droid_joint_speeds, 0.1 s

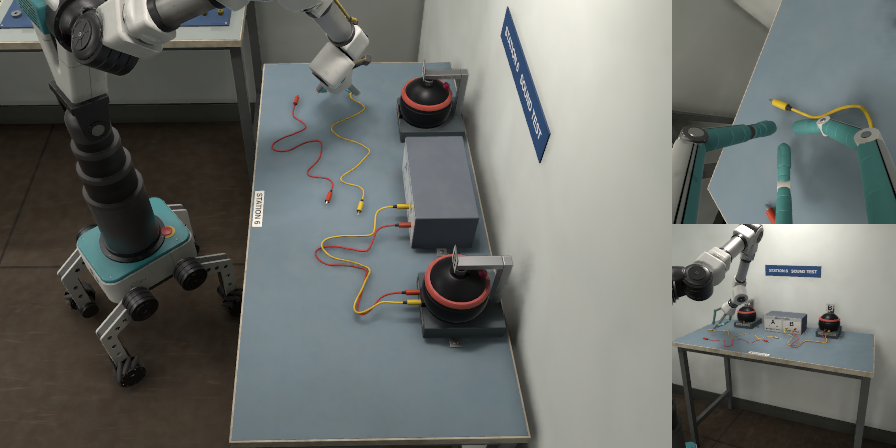R joints -38 140 -1 105 -129 -20 56, 590 -280 52, 51 49 -71, -52 -48 -70, 20, tips 0 -16 199, 15 9 200, -14 8 199. Torso joints 293. Base. Camera -284 -1325 1128, 40 49 -77, 77 -64 0

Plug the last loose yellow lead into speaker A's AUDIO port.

[-0.18, 0.06, 0.19, -0.15, 0.04, 0.07, -0.01, 0.88, 0.000, 0.000, 0.000, 0.000, 0.000, 0.000, 0.000, 0.000, 0.000, 0.000, 0.000, 0.000, 0.00]
